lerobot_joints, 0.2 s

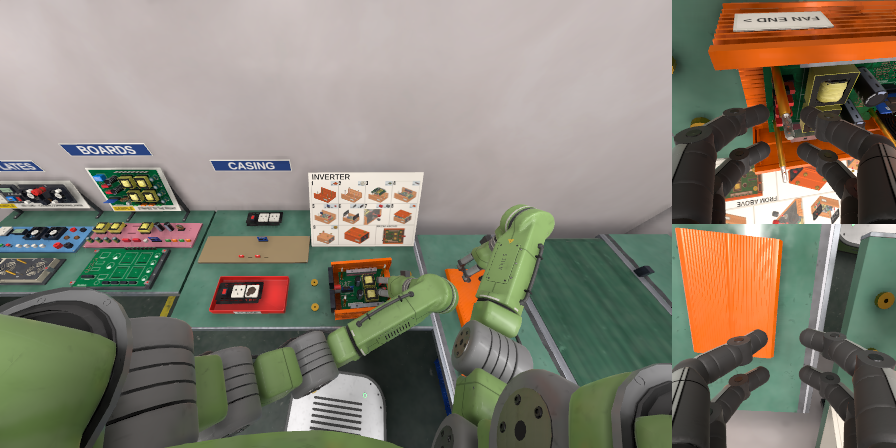R joints 25 -12 76 44 127 138 0, 473 -383 955, 0 0 -100, -21 98 0, 26, tips 19 -21 146, 18 21 146, -18 21 146, -18 -21 146. L joints -58 7 30 69 104 128 105, 427 -128 899, 43 25 -87, -20 96 17, 25, tips 18 21 147, 18 -20 146, -18 -20 146, -18 20 146. Torso joints 768. Base. Head 7 52. Camera 108 6 1609, 61 7 -79, 12 -99 0
{"right_j1.pos": 25.2, "right_j2.pos": -12.3, "right_j3.pos": 75.9, "right_j4.pos": 44.5, "right_j5.pos": 127.3, "right_j6.pos": 138.3, "right_j7.pos": 0.2, "right_grip.pos": 21, "right_thumb_x.pos": 18.5, "right_thumb_y.pos": -20.9, "right_thumb_z.pos": 146.2, "right_index_x.pos": 18.4, "right_index_y.pos": 21.1, "right_index_z.pos": 146.2, "right_middle_x.pos": -18.4, "right_middle_y.pos": 21.1, "right_middle_z.pos": 146.1, "right_ring_x.pos": -18.4, "right_ring_y.pos": -21.5, "right_ring_z.pos": 146.3, "left_j1.pos": -58.3, "left_j2.pos": 6.9, "left_j3.pos": 29.5, "left_j4.pos": 68.6, "left_j5.pos": 104.2, "left_j6.pos": 127.8, "left_j7.pos": 104.7, "left_grip.pos": 20, "left_thumb_x.pos": 18.1, "left_thumb_y.pos": 20.8, "left_thumb_z.pos": 146.6, "left_index_x.pos": 18.4, "left_index_y.pos": -20.3, "left_index_z.pos": 146.4, "left_middle_x.pos": -18.4, "left_middle_y.pos": -20.0, "left_middle_z.pos": 146.3, "left_ring_x.pos": -18.4, "left_ring_y.pos": 20.2, "left_ring_z.pos": 146.3, "t1.pos": 768.3, "forward.pos": 0.0, "left.pos": 0.0, "turn_left.pos": 0.0, "pan.pos": 6.8, "tilt.pos": 51.7}

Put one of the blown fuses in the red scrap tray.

{"right_j1.pos": 25.1, "right_j2.pos": -13.0, "right_j3.pos": 77.9, "right_j4.pos": 42.4, "right_j5.pos": 128.4, "right_j6.pos": 136.8, "right_j7.pos": 1.4, "right_grip.pos": 21, "right_thumb_x.pos": 18.5, "right_thumb_y.pos": -21.6, "right_thumb_z.pos": 146.6, "right_index_x.pos": 18.4, "right_index_y.pos": 21.0, "right_index_z.pos": 145.8, "right_middle_x.pos": -18.4, "right_middle_y.pos": 21.0, "right_middle_z.pos": 145.6, "right_ring_x.pos": -18.4, "right_ring_y.pos": -21.7, "right_ring_z.pos": 146.5, "left_j1.pos": -58.1, "left_j2.pos": 6.9, "left_j3.pos": 29.6, "left_j4.pos": 68.7, "left_j5.pos": 104.2, "left_j6.pos": 127.7, "left_j7.pos": 104.6, "left_grip.pos": 20, "left_thumb_x.pos": 18.1, "left_thumb_y.pos": 21.0, "left_thumb_z.pos": 146.6, "left_index_x.pos": 18.4, "left_index_y.pos": -20.3, "left_index_z.pos": 146.3, "left_middle_x.pos": -18.4, "left_middle_y.pos": -20.3, "left_middle_z.pos": 146.4, "left_ring_x.pos": -18.4, "left_ring_y.pos": 20.6, "left_ring_z.pos": 146.3, "t1.pos": 768.3, "forward.pos": -0.1, "left.pos": -0.1, "turn_left.pos": 0.0, "pan.pos": 6.8, "tilt.pos": 51.7}
